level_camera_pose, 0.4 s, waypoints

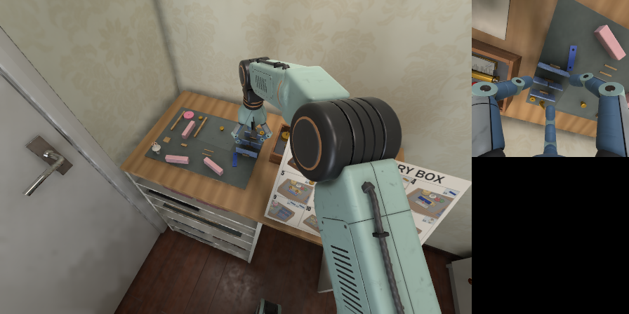R 51 584 501, 0 100 1, -87 0 50, 65, tips 0 -39 141, 36 20 143, -36 21 143. Base. Camera 698, 0 82 58, 100 0 0
R513646375500600501413500550065t500500500i500500500m500500500 B500500500

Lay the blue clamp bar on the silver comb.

R505647372500600501404500527049t500509492i493496490m508496489
